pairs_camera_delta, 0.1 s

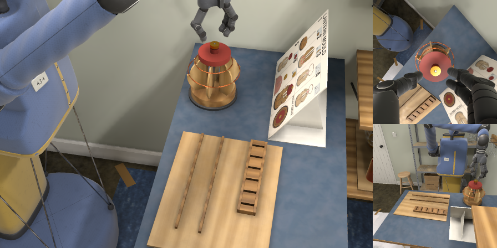R 92 -305 1803, 3 70 71, 89 -35 30, 55, tips 0 -40 177, 15 38 178, -15 38 178. Base. Camera 1353, -1 -70 -71

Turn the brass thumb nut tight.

position x=-12 y=-15 z=-23 rotation rx=-0.1 ry=+0.6 rz=-9.5 index index_x=+0 index_y=+0 index_z=+0 middle middle_x=+0 middle_y=+1 middle_z=+0 | base forward=+0 left=+0 turn_left=+0.0
